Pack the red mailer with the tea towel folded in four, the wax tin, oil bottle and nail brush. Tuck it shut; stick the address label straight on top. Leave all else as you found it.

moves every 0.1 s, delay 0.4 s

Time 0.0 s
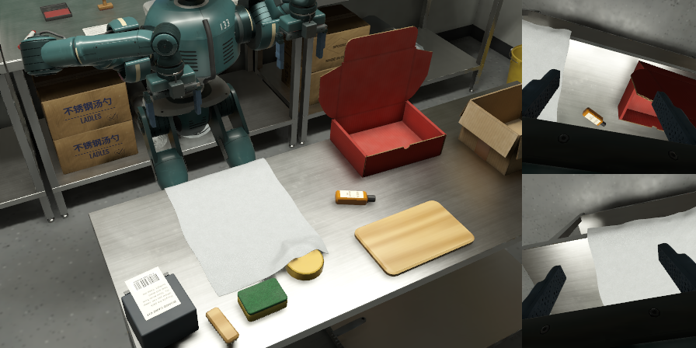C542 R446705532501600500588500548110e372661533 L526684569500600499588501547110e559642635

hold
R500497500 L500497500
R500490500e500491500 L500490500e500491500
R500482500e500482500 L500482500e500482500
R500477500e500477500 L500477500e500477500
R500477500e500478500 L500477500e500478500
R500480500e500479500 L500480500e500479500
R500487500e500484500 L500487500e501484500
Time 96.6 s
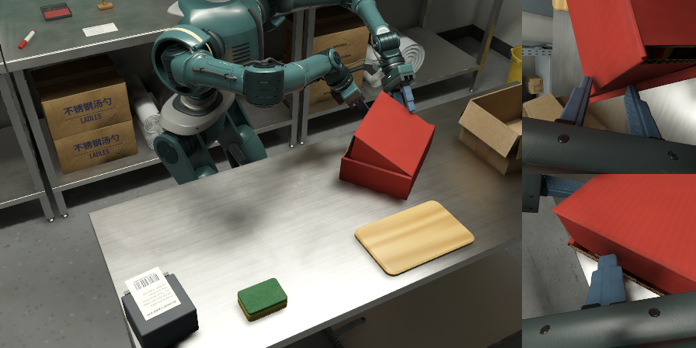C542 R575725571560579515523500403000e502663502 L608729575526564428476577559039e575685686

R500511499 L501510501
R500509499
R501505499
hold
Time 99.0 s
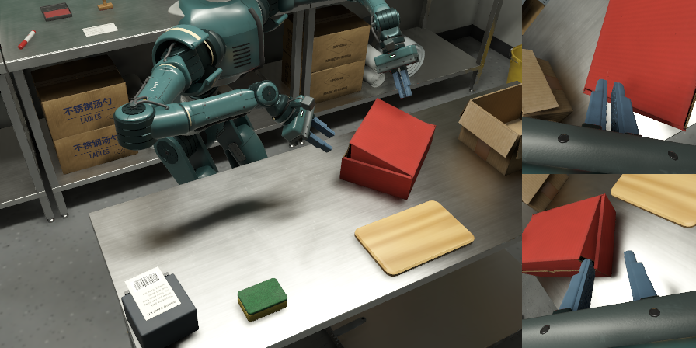C542 R542710514579561500478528407036e431675482 L602713571527575440418550526003e577677678

R461501448512522490500e464520529 L475502484498478521500
R454502452512522490500e464520534 L478513481499484515500
R449503458512522490500 L482526481500491508500
R445504465512521490500 L487531487500496503500
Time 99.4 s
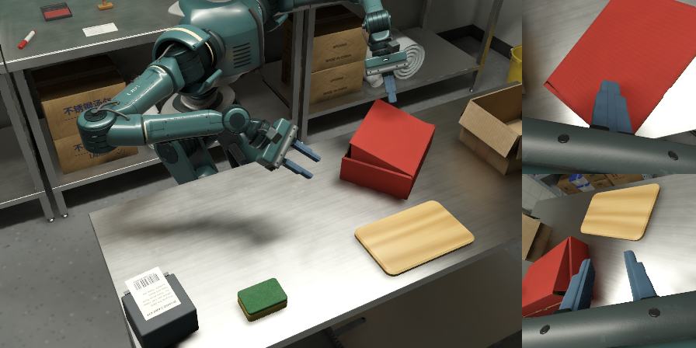C542 R530709489584551485457548424036e409683491 L591712564522582446403522494000e579674668

R442504470512521491500 L491527496
R439503475511520491500e474515546 L493523501
R438504477511520491500e478513546 L493521501
R438506477511520492500e482510543 L494519500
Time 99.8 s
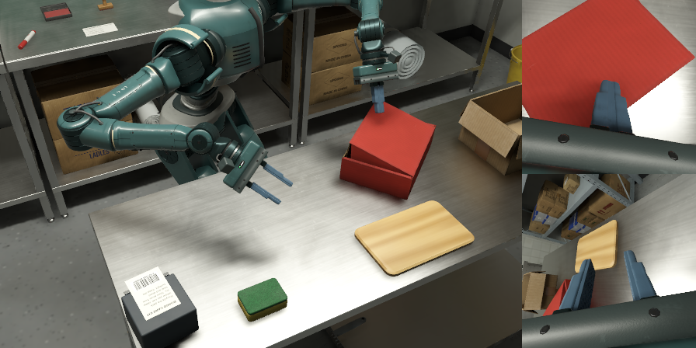C542 R512710468584543466445567450036e393692505 L582718556515585450405500470000e580676659

R438505477511519492500e487505537 L495517500
R438505478511519491500e490505534 L496515500
R438505479511520491500e493505530 L497511500
R438505479511520491500e493494524 L498506500
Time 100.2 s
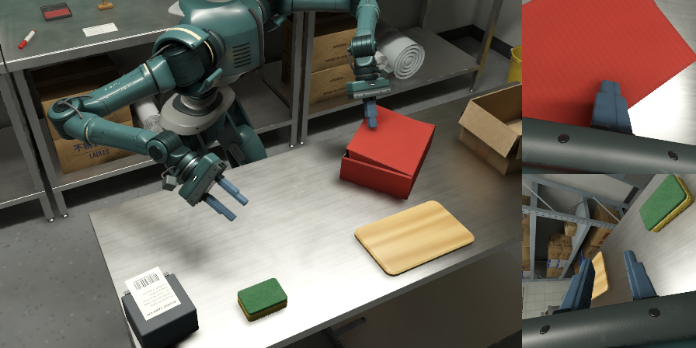C542 R484712455575539447446582484036e380698528 L578729555516585449405499469000e580682657

R439505479511519491500e489463516
R443504479510518492500e489438507 L499503500500500501500
R449503482509516493500e494442502
R464502487506512495500e499464501
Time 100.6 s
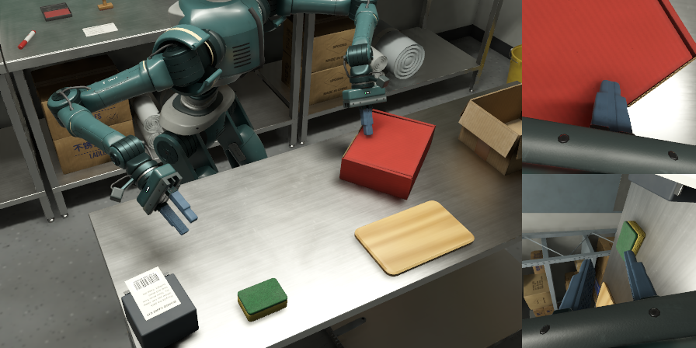C542 R461714447565540436454588509036e377700539 L577734555516585449405499469000e580684657

R477502492503508497500e500480501
R489502496e501491498
R496500498501501500500e500496500
hold
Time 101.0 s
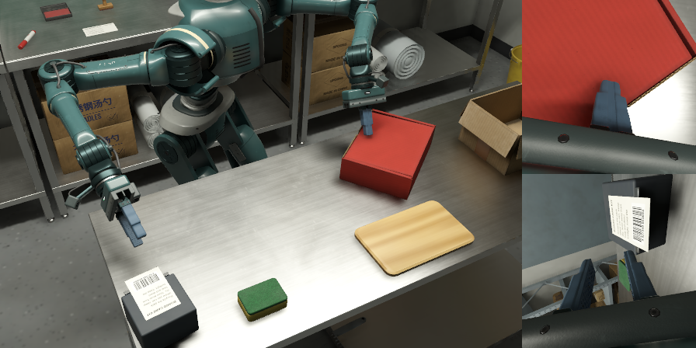C542 R437716438552544427470590533036e373681543 L577734555516584449405499469000e580684657

hold
hold
hold
R501500500e500493500
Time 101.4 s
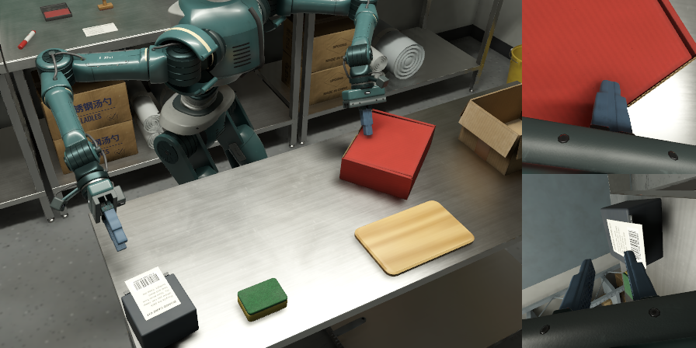C542 R430716436548545425476589538036e373676543 L577734555516584449405499469000e580684657

Re502482496
R501500500e503476495
Re504478494
R501500500500499500500e504483495
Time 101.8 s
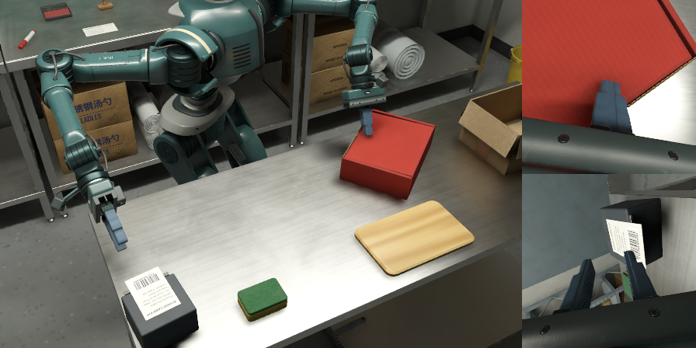C542 R431716436548545425475589538036e373676543 L577734555516584449405499469000e580684657

Re503486497
Re503490496
R501500500e502491498
Re502494498
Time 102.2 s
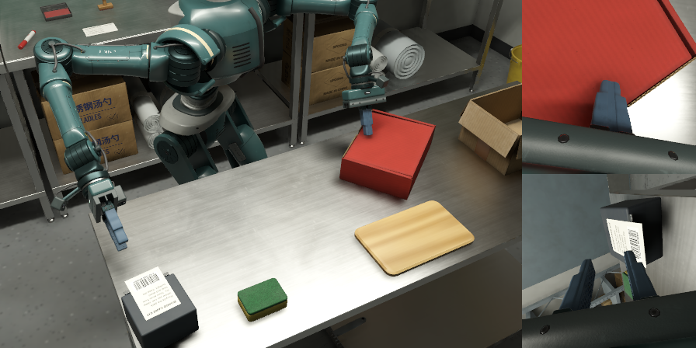C542 R431716436548546425475589539036e375668542 L577734555516584449405499469000e580684657

R502502500499500499500e500499500 L499500500
R504507499497500498500e497511501 L499494500
R505516499495500496500e494531502 L501482499501501500500
R507524499492499495500 L504465498501504500500
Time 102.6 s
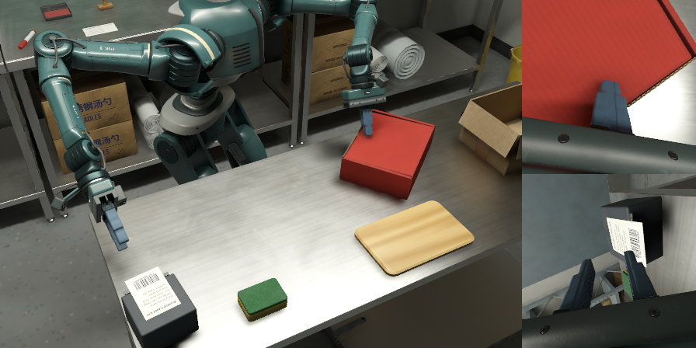C542 R431716436548546425475589539036e376663540 L577734555516584449405499469000e580684657

R509529498490500494500 L508458496503509500500
R511528497490500494500 L513462492506516500500
R512523494492500495500e507557503 L518468488508522500500
R512516490494500496500e509540496 L520470488509525500500
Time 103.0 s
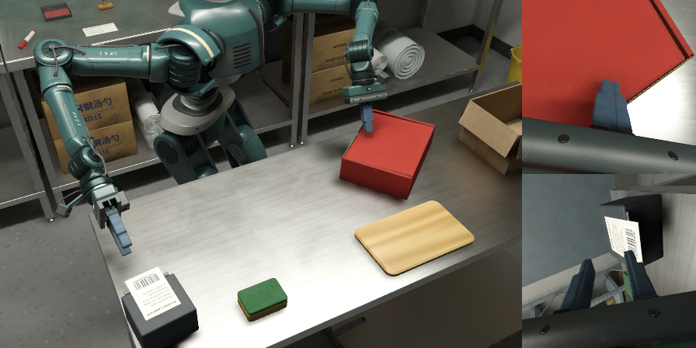C542 R432721435550540423479592534036e375668540 L577729555515585450405499470000e580682657

R510511488496500498500e509528492 L519472489509525500500
R508507488497500499500e508521492 L517475490508523500500
R506505491498500499464e506513493 L514479492506519500500
Re503505496 L510486495504513500500
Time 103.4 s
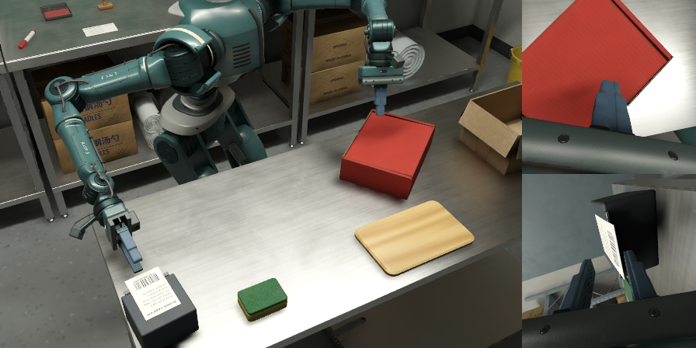C542 R437731433552525419487597521036e375695543 L583713552503589455400500495000e579674652

L506492497502507499500
hold
R500500500
hold
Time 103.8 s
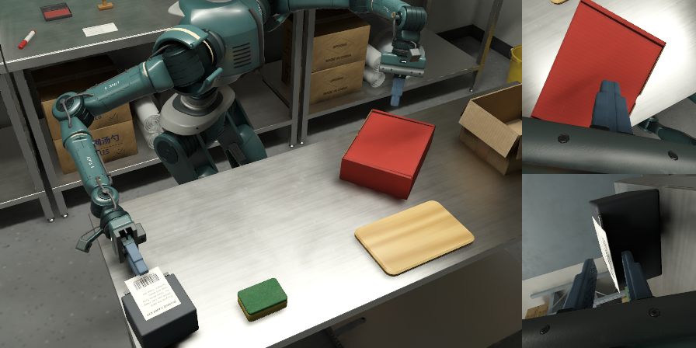C542 R440734429553521418489598517026e378705540 L589703548490594466403498525000e576669638

hold
hold
R500503500501499501500
hold
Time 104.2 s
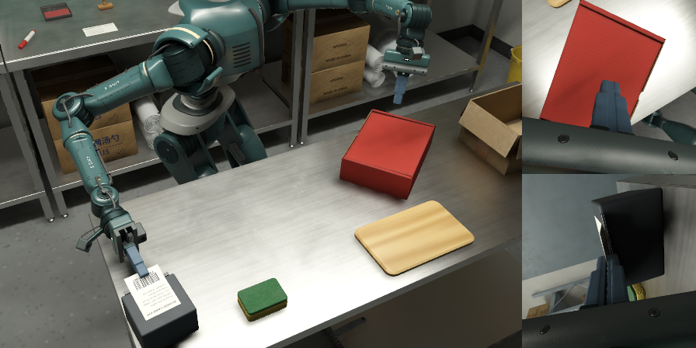C542 R440733429553520417489598517000e379705540 L590702548489594468404499529000e575667635

hold
hold
hold
hold
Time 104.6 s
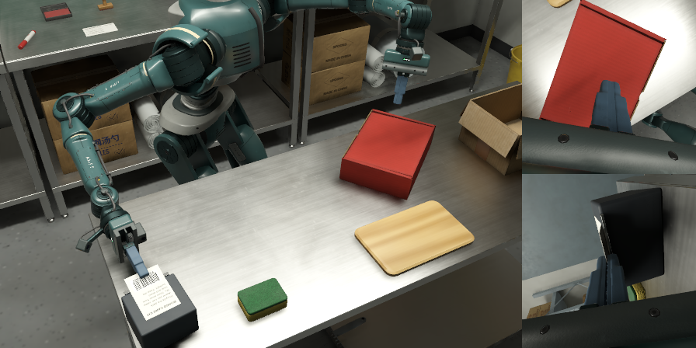C542 R440733429553520418490598517000e379706540 L590702548489594468404499529000e575667635

hold
L501501500
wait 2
L500500499
R499501502
R497498504
R495492508
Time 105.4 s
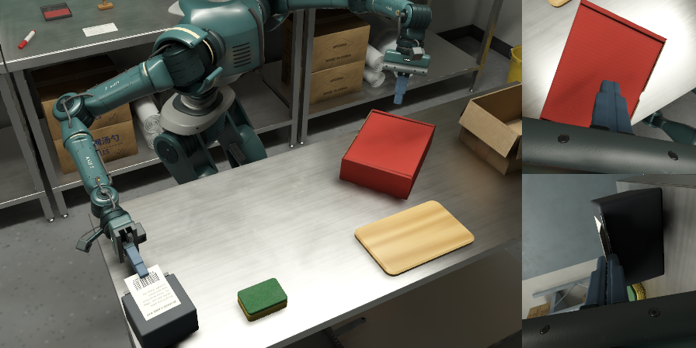C542 R440733429553520418490598517000e379705540 L590702548489594468404499529000e575668635

R494485511
R496479509
R501475509499498500500e493475504
R511474512499495500500e494472501
R531478516499489500500
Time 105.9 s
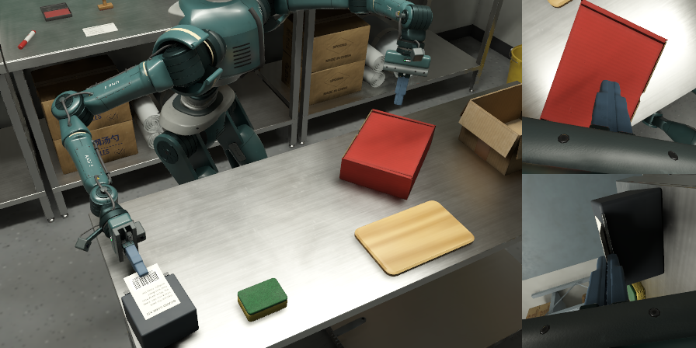C542 R439732430553521418489598518000e378703541 L590702547489594468404499529000e575668635

R551485519500483500500
R562491521500479500500
R566492523500477500500
R567492526500477500500
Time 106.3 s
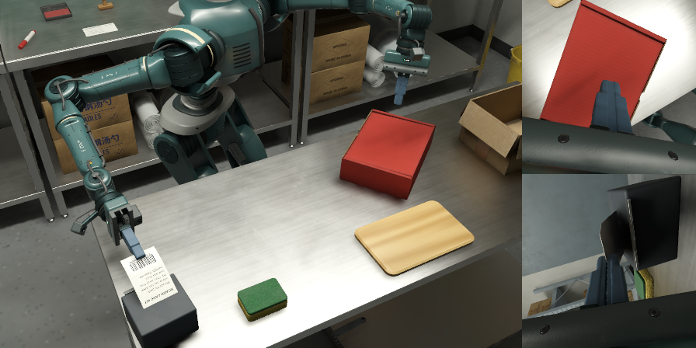C542 R440723435556521420488598517000e375693543 L590702547489594468404499529000e575668635

R566493527500477501500
R565495529500477501500
R564496531501477500500
R563498532501477500500
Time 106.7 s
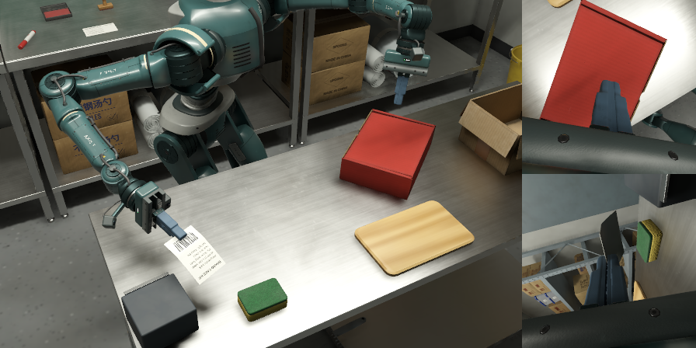C542 R464718444576521438483598513000e376687534 L590702547489594468404499529000e575667635

R562499534500477500500
R560500536500477501500
R559500538500477501500
R557501539500477500500
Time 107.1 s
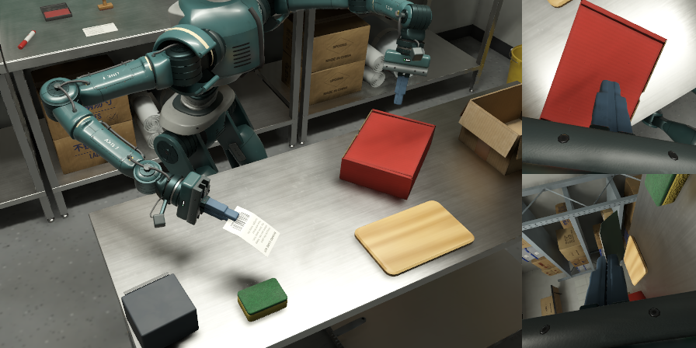C542 R491715456592522467479598507000e383682518 L590702547489594468404499529000e575667635

R556501541500477500500
R554501543500477501500
R552502545500477501500
R550502546500477500500
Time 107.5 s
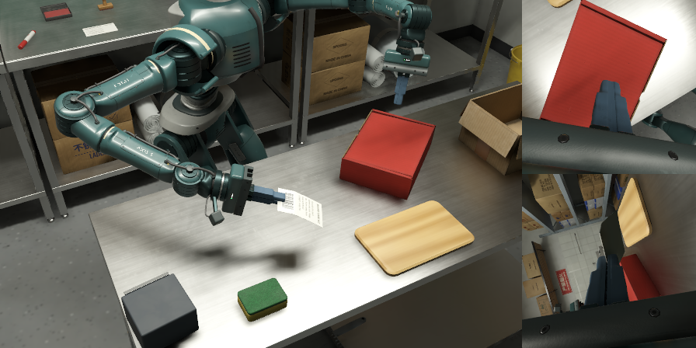C542 R517715472597523500477597499000e397680500 L590702548489594468404499529000e575667635

R549502546500478500500
R547502546500479501500
R544503545500479501500
R541504543500480500500e562503497
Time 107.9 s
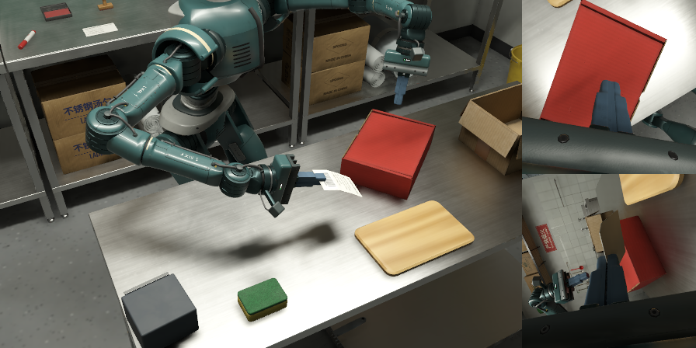C542 R540715490592523532478597491000e419681486 L590702547489594468404499529000e575667635

R538505542500482500500e561502502
R536505542500482500500e562504508
R535505541500482500500e560505513
R533505539500483501500
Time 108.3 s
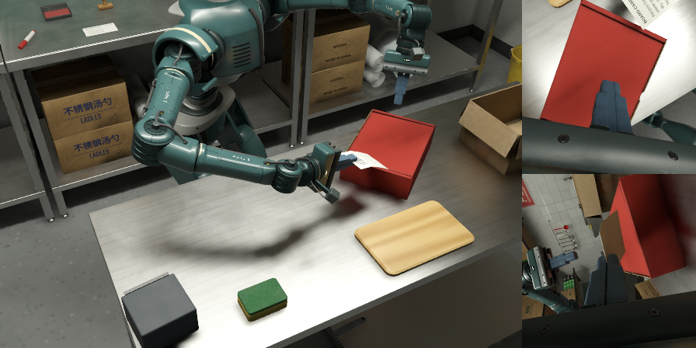C542 R560716510576524560482597485000e445683479 L590702547489594468404499529000e575667635

R528505534500486501500
R520502525500490500500
R512503515500494500500
R505501506
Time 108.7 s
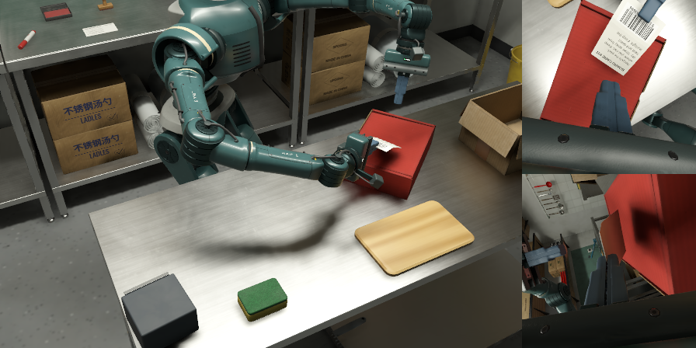C542 R575718527557524578487597480000e472684483 L590702547489594468404499529000e575667635

hold
R500500500500500500500
hold
R500500500
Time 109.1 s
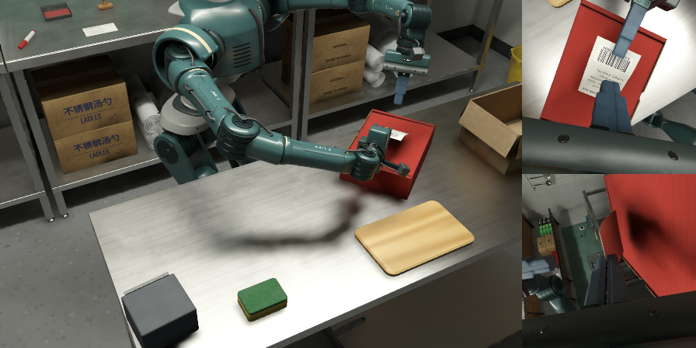C542 R584720538543524587489597478000e488687490 L590702548489594468404499529000e575667635

R500501500 L500502501
R500505499 L501508503
R500510499501500500500 L503519505
R499513499501500499500 L505534509
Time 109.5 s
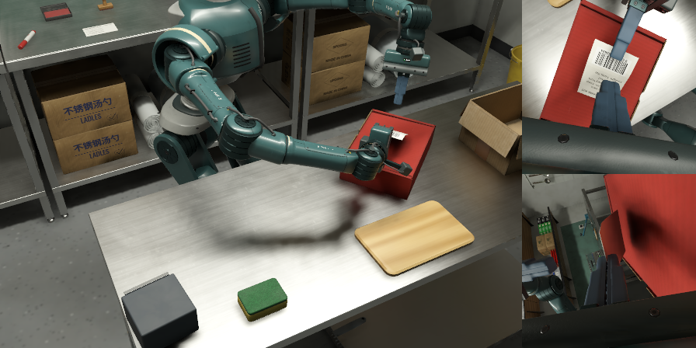C542 R585720539543525587489597478000e489687490 L590702547489594468404499529000e575667635

R499514499501500499500 L506545512
R500513499 L506548511
R500510499501500500500 L504545508
R499506499 L502536504
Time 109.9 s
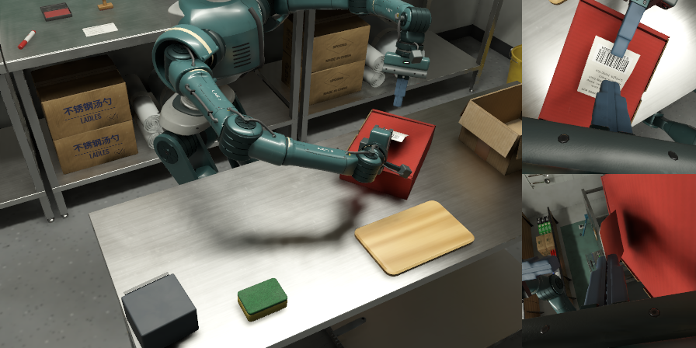C542 R584722539543524587489597478000e489688490 L591706549489594468404499529000e576669637

L500527501500499499500
L500517500
L500510500
L500505500
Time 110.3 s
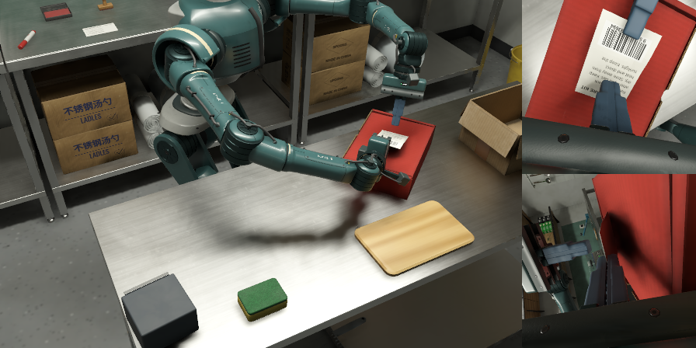C542 R584727538543523587490597480000e489692491 L593725553489594468404499529000e578679642

hold
hold
R500499499500500500514
L500502501
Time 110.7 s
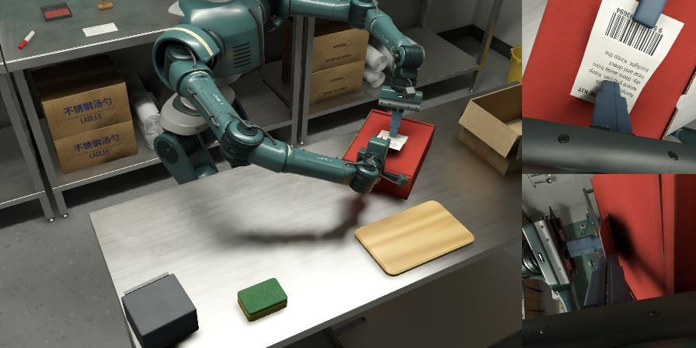C542 R584728538543522587490597480000e489692491 L593733553490594468404500528000e578683643

R498500494
R495500489
R492500484
R490500481
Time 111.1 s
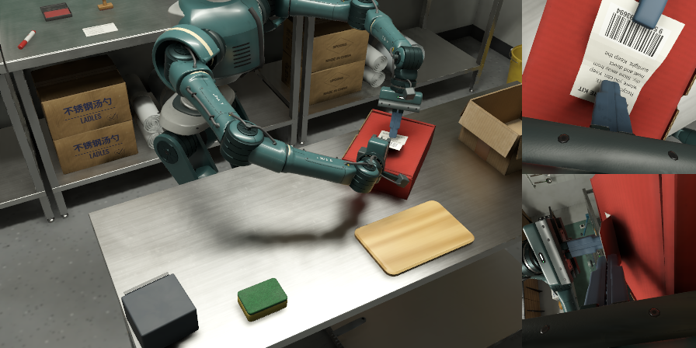C542 R584728538543523587490597480000e489692491 L593733553490594467404500528000e578683643

R489501479
R490501480
R493504486
R496507492
